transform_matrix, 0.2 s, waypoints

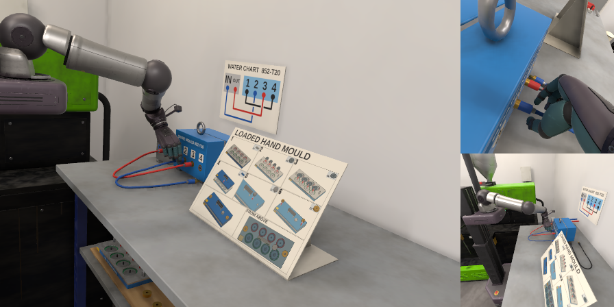R 603 101 67, 29 5 -96, -3 -100 -6, 14, tips 15 27 124, 15 67 125, 7 44 72, -10 40 66, -22 39 59. Base. Camera -128 -1103 464, 62 74 -24, 78 -62 11
matrix: 0.956 -0.031 0.290 0.603 -0.048 -0.998 0.050 0.101 0.288 -0.062 -0.956 0.067; gripper: 0.014; thumb: 0.015 0.027 0.124; index: 0.015 0.067 0.125; middle: 0.007 0.044 0.072; ring: -0.010 0.040 0.066; little: -0.022 0.039 0.059
base: 0.000 0.000 0.000

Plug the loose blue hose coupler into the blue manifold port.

matrix: 0.956 -0.033 0.293 0.597 -0.050 -0.997 0.050 0.093 0.290 -0.062 -0.955 0.097; gripper: 0.013; middle: 0.007 0.044 0.075; little: -0.021 0.039 0.060
base: 0.000 -0.001 0.000
